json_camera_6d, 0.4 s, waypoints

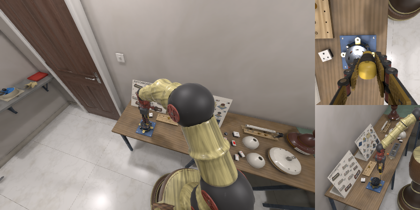R -85 115 846, 0 66 76, -26 73 -63, 31. Base. Camera 958, 0 -64 -77
{"arm": {"position": [-0.085, 0.115, 0.846], "rotation": [0.966, 0.197, -0.169, -0.260, 0.729, -0.633], "gripper": 0.031}, "base": [0.000, 0.000, 0.000]}

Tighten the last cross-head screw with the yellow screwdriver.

{"arm": {"position": [-0.085, 0.118, 0.847], "rotation": [0.346, 0.718, -0.603, -0.938, 0.260, -0.229], "gripper": 0.022}, "base": [0.000, 0.000, 0.000]}
